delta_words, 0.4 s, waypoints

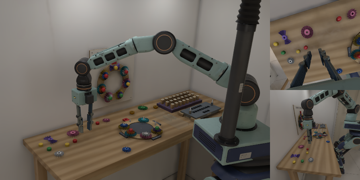R -194 637 1206, 1 100 -1, 76 0 65, 32. Base. Camera 1490, 2 35 94, 100 -5 0

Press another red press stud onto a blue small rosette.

R left 45 down 23 near 14 tipleft 1
